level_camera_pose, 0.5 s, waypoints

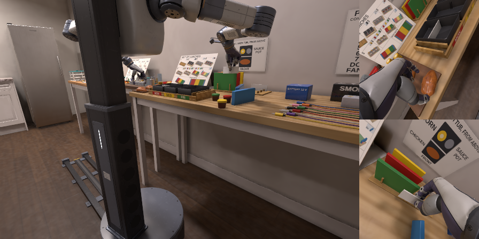R 322 52 1199, 1 100 1, 70 -2 71, 0, tips 15 41 123, 24 52 125, 7 52 125, -10 43 56, -22 41 51. L -304 135 1395, -1 100 0, -98 -1 -20, 45, tips 15 -6 124, 15 -88 125, 6 -44 74, -10 -40 66, -21 -39 60. Base. Camera 1069, -1 30 95, 100 4 0
R581513550501600501570498571000t500500500i500500500m500500500r500500500l500500500 L424534599499600500402499480045t500500500i500500500m500500500r500500500l500500500 B500500500

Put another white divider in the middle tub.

R535520551500600500571499570000t507543470i493474486m497477485r500499500l501499501
